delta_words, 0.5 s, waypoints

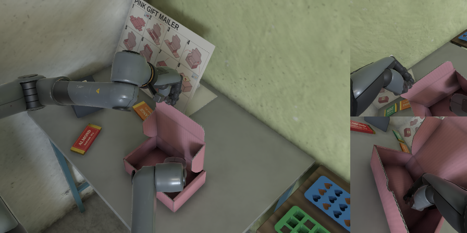R -16 1006 605, 0 100 -1, 13 1 99, 0, tips 14 45 122, 24 49 124, 6 52 124, -13 51 121. L -15 750 711, 5 100 5, -68 7 -73, 0, tips 15 -44 121, 24 -51 125, 6 -50 124, -13 -51 121. Base. Camera 1024, 0 75 66, 100 0 0

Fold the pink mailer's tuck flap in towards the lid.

R down 15 near 3 tipnear 1t506523489i499487494m500494497r500501501 L left 11 down 9 near 11 tipaway 4 cw 2 tipright 4t500503500i500500499m500500501r500502500 B500500500
